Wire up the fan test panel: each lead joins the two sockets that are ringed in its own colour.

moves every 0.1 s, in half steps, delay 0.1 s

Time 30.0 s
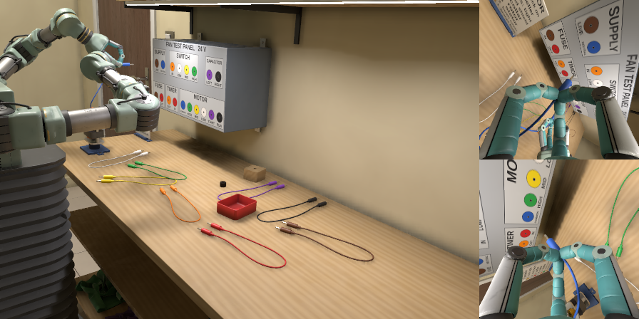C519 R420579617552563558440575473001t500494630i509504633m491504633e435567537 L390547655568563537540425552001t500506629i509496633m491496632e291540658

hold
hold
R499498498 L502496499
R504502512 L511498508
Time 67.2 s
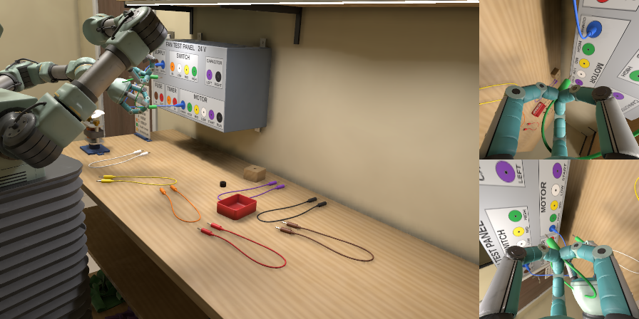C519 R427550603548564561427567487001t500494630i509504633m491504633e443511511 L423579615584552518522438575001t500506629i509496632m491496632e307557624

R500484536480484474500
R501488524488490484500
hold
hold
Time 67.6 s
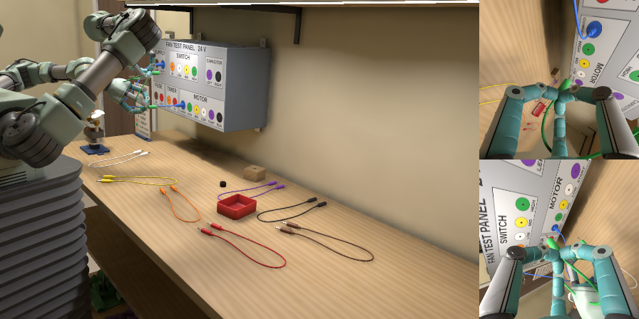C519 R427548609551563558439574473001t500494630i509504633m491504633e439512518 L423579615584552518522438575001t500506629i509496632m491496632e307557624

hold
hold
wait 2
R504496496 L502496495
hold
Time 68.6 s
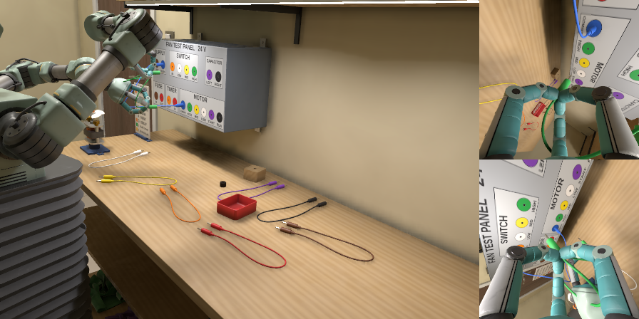C519 R428548609551563558439575473001t500494630i509504633m491504633e439512518 L424579614584552518522438575001t500506629i509496632m491496632e308557624

R513498505 L512504505502500499500
R530498516 L528510515504498498500
R551498531 L546516531504494496500
R564498544502498499500 L563516542505492493500
R575498552 L573512553507492492500
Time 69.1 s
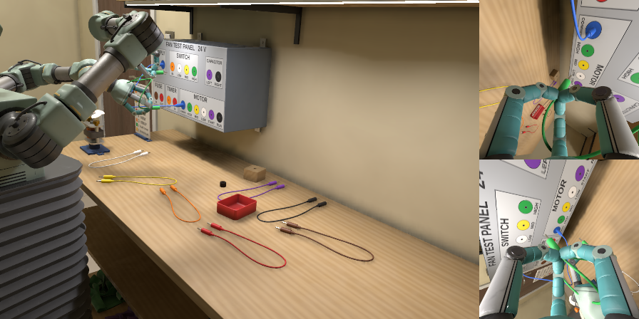C519 R431548612551563558439575473001t500494630i509504633m491504633e441514519 L427581617584551520521437575001t500506629i509496632m491496632e311559624

R576498554 L577506556507494492500e564520493
R566496548 L566502548
R552496537 L553498539
R535496525 L536496527
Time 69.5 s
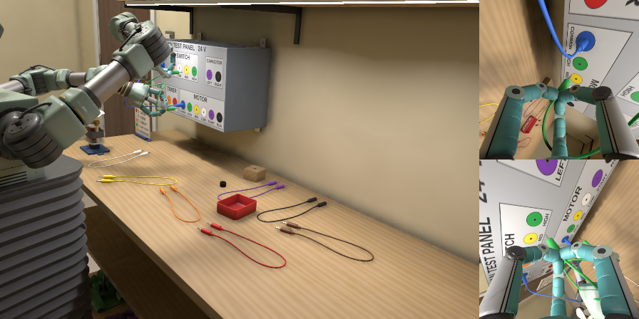C519 R444548621551563559440575472001t500494630i509504633m491504633e444521523 L440583626585546524515434573001t500506629i509496632m491496632e320562623

R524496517 L523496520
L513496509
hold
hold
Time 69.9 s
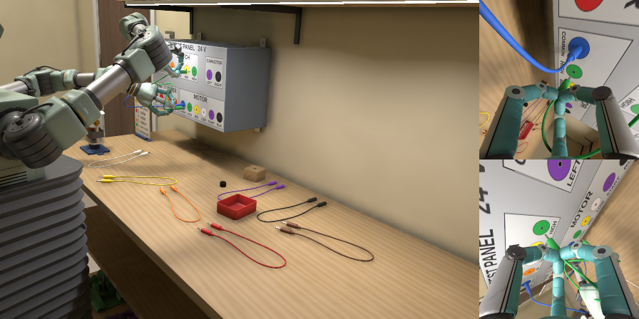C519 R449548625551563559440575473001t500494630i509504633m491504633e444524525 L445583631585546525515433573001t500506629i509496632m491496632e325563622

hold
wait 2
R507496496 L504498498
R514494497 L509498500498500501500
R518494500 L513498503
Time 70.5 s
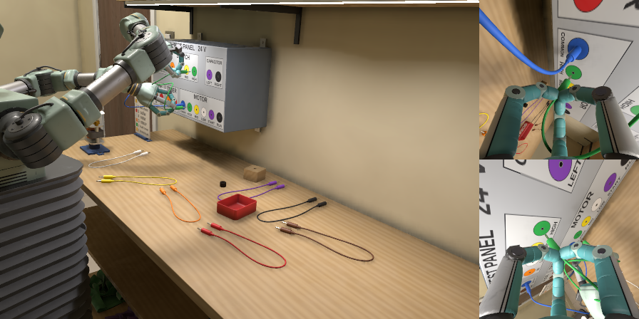C519 R450548625551562559440575473001t500494630i509504633m491504633e444524525 L445583631585546525515433573001t500506629i509496632m491496632e325563622

R515496504 L513498505
R510498506 L513498505
R506500508 L513498503
R508498507 L513498503
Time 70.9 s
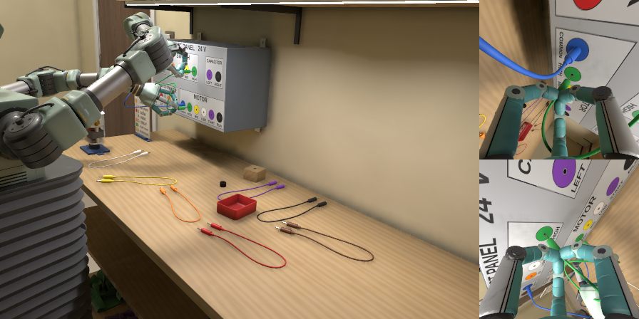C519 R452548626551563559440575473001t500494630i509504633m491504633e445525526 L448583632585547524515434574001t500506629i509496632m491496632e327563621

R510498506 L512496505
R508496503
hold
R504498500500502500500t500505498i488494491m513494491
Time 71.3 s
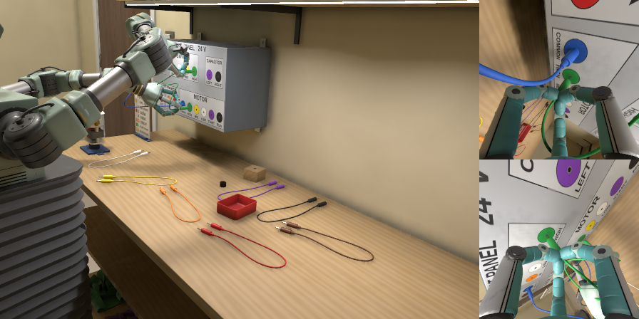C519 R453548627551562559440575473001t500494630i509504633m491504633e444526527 L450583633585547524515434574001t500506629i509496632m491496632e329563621

Rt500506497i487494490m514493490
Rt500507496i486493488m515492488
hold
Ri485492488
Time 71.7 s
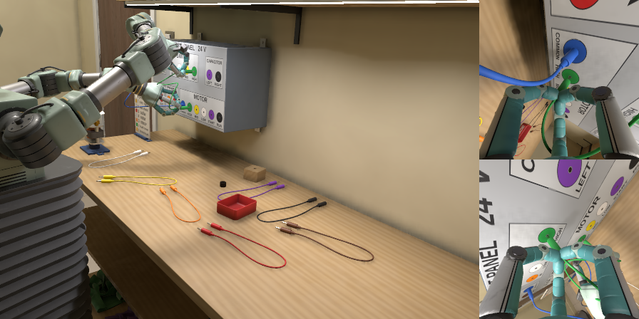C519 R454548628551563559440575473001t500494630i509505633m491504633e444526527 L450583633585546524515434574001t500506629i509496632m491496632e330563621

R508498498 L504500503
R512498501 L506500508
R518498505 L511500513
R521500507 L514500515
R521500507 L516500514
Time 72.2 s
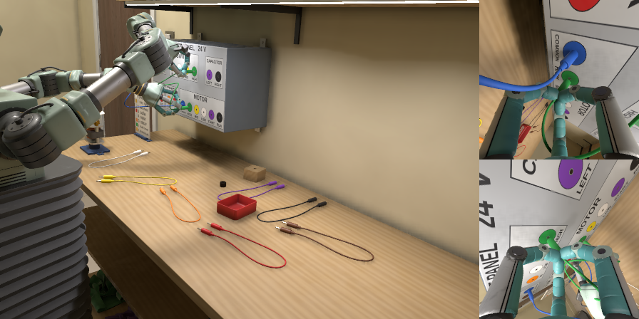C519 R455548628551563559440575473001t500495630i509504633m491504633e444527528 L450583634585547524515434574001t500506629i509496632m491496632e330563620

R522498509 L516498514
R525500510 L519500515
R526502512 L521500516
R525504510 L519502515
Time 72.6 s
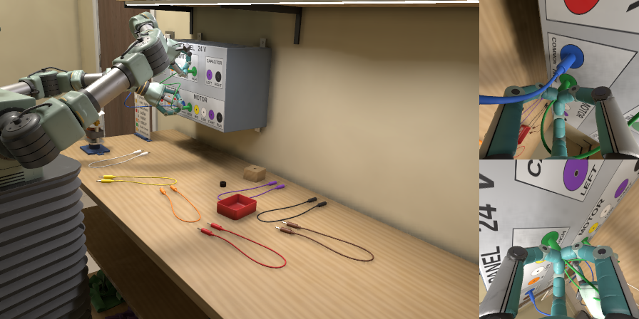C519 R456547629551563559440575472001t500495630i509506633m491505634e443528529 L451583635585546524515434574001t500505628i509495632m491495632e332564620

hold
R519502506
hold
hold
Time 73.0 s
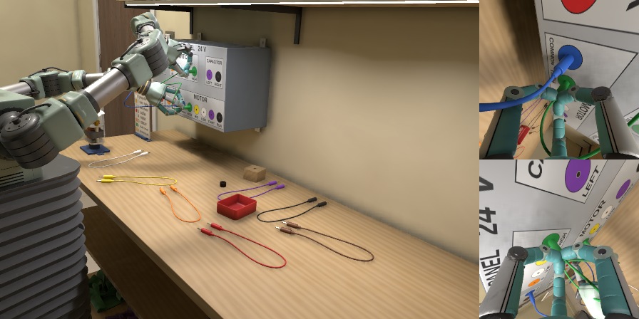C519 R457547630551563559440575472001t500496629i509506633m491506634e443529529 L452583636585547524515434574002t500504628i509494632m491494632e333564619

R514502502i486491488m515491488
R509502496t500499499i491494492m509494492
R506502495t500490502i501500497m499500497
Rt500485503i508504499m492505499
R504498496t500487503i509506500m491506500
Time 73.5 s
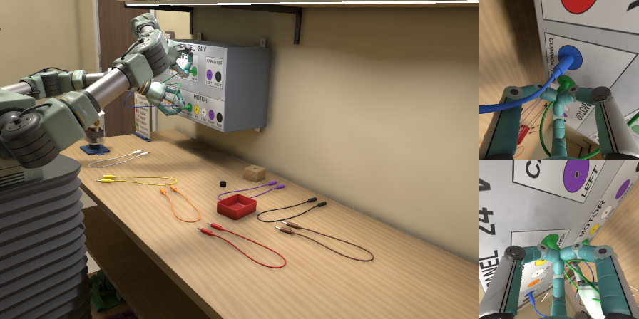C519 R457548629551563559440575473005t500491630i509505631m490505632e444529529 L452583636585547523516434574002t500504627i509494631m491493631e333564619

Rt500491502m491506501
R497494495t500497501i503502501m497502501
R493492490
R480490478
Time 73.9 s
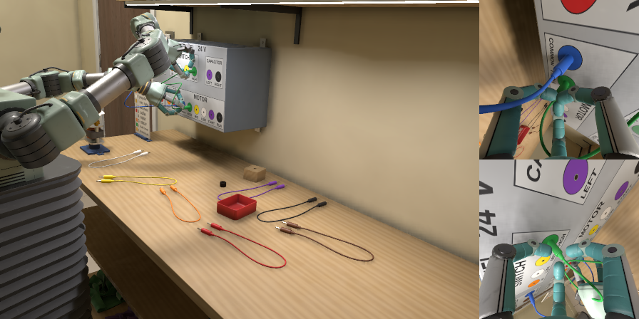C519 R457547629552562559440575473025t500479633i517510632m482511633e444528529 L452583636585547523516434574002t500504627i509494631m491493631e333564620

R468490467t500501500
R449490451
R431486438e499454462
R416486425e493444454
